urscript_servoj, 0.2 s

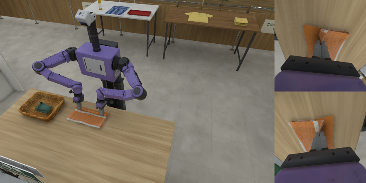R joints 89 38 59 133 -106 -84 38, 347 -94 839, 28 1 -96, -96 -3 -28, 3. L joints 75 50 70 137 -109 -93 36, 338 129 838, 28 0 -96, 96 3 28, 4. Torso joints 780. Base. Camera 1100 763 2010, -67 -26 -70, -36 93 -1
servoj([1.5447, 0.6559, 1.0365, 2.3127, -1.8493, -1.4713, 0.6657]) # right
rq_move(248) # right
servoj([1.3048, 0.8726, 1.2204, 2.3870, -1.9060, -1.6261, 0.6217]) # left
rq_move(244) # left
set_torso([0.780])
set_base([0.000, 0.000, 0.0000])

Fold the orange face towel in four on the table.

servoj([1.5021, 0.6492, 1.0135, 2.3077, -1.9288, -1.4746, 0.7013]) # right
rq_move(201) # right
servoj([1.2720, 0.8626, 1.1920, 2.3752, -1.9755, -1.6171, 0.6419]) # left
rq_move(200) # left
set_torso([0.782])
set_base([0.000, 0.000, -0.0004])
